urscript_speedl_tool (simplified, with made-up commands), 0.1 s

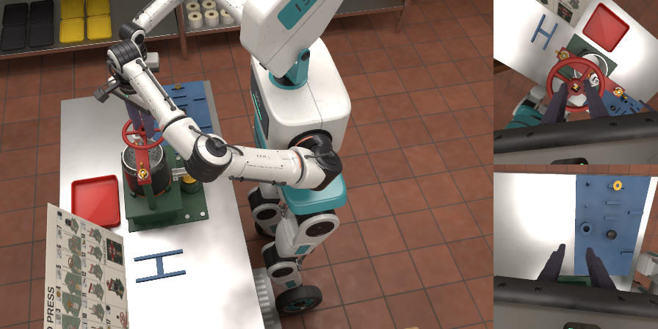R -332 1255 1174, 0 100 0, 100 0 8, 44. L -260 1028 833, 1 100 0, -80 1 60, 35. Base. Camera 1409, 1 82 57, 100 -1 0

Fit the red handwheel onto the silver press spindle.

right: speedl(in_tool([0.000, 0.000, 0.000, 0.00, 0.00, 0.00]), a=5)
right: rq_move(167)
left: speedl(in_tool([-0.034, 0.135, -0.018, 0.00, -0.02, -0.10]), a=5)
left: rq_move(204)
set_base([0.000, 0.000, 0.00])
